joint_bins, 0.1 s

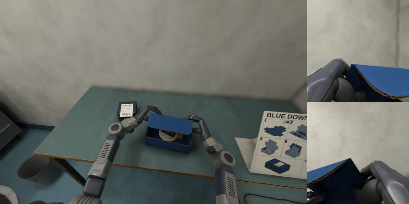R joints -22 6 35 82 102 -44 -54, 566 -112 127, 50 82 -27, 75 -26 60, 2, tips 16 39 123, 21 56 125, 5 57 124, -12 60 121, -27 62 109. L joints 17 19 -21 74 102 -45 -51, 585 25 143, 26 -89 -38, -76 6 -65, 6, tips 16 -26 123, 20 -47 125, 7 -47 125, -12 -49 120, -28 -81 109. Torso joints 576. Base. Camera 113 10 646, 75 8 -66, 11 -99 0

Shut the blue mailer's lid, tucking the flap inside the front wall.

128 128 128 128 128 127 128 0 128 128 128 128 128 128 128 128 128 128 128 128 128 128 128 129 128 128 128 128 127 128 0 128 128 128 128 128 128 128 128 128 128 128 128 128 128 128 128 128 128 128
